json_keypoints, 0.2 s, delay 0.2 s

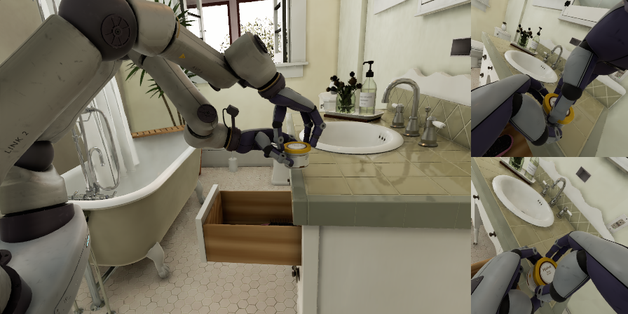R 671 24 319, 2 -3 -100, 100 7 2, 63, tips 17 12 137, 26 90 138, 5 93 138, -15 84 134. L 668 24 285, 60 -65 -46, -75 -66 -4, 55, tips 14 -15 137, 26 -86 138, 6 -85 138, -11 -28 71. Camera 345 -586 527, 25 91 -33, 95 -29 -7
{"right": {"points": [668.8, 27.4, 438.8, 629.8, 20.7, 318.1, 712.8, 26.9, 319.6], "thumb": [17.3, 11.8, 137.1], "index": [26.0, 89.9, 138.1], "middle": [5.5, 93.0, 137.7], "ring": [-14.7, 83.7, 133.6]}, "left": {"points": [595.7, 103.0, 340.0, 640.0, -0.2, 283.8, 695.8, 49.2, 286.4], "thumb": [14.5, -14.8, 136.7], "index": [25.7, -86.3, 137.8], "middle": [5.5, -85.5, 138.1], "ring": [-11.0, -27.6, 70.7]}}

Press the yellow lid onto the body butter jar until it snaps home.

{"right": {"points": [669.5, 28.1, 423.7, 637.8, 21.7, 303.3, 704.9, 26.9, 304.2], "thumb": [20.3, 52.3, 127.6], "index": [25.0, 67.3, 134.1], "middle": [5.5, 80.5, 134.7], "ring": [-14.8, 83.4, 133.7]}, "left": {"points": [595.1, 103.3, 351.3, 645.5, 4.9, 296.0, 690.2, 44.4, 298.6], "thumb": [20.3, -54.8, 126.7], "index": [23.7, -64.7, 133.6], "middle": [5.5, -63.8, 131.4], "ring": [-11.0, -27.6, 70.6]}}
